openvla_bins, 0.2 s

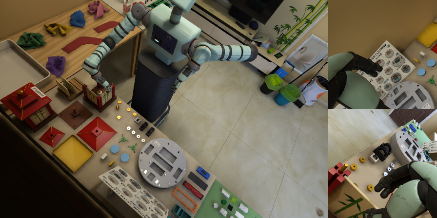R -396 -135 1305, -21 46 86, 82 57 -10, 28, tips 13 19 105, 20 60 106, 5 60 105. L 74 -123 992, -23 49 84, 58 -63 52, 81, tips 13 10 103, 18 -89 104, 3 -90 105. Base. Camera 1320, 22 -48 -85

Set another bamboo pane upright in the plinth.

113 111 107 119 146 157 88 128 128 128 128 128 128 128 128 128 128 128 128 128 128 128 255 128 128 128 128 128 128 128 128 128 128 128 128
